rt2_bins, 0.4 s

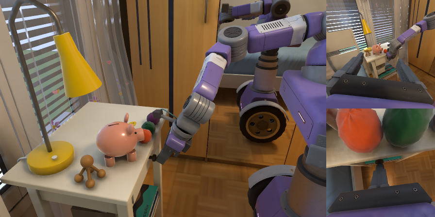R 537 142 25, 49 0 -87, 1 -100 0, 0. L 219 371 285, 89 -45 -7, -45 -83 -33, 94. Camera 393 712 516, 20 -86 -46, -97 -22 -2

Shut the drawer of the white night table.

0 132 128 128 128 128 128 254 128 128 128 128 128 128 0
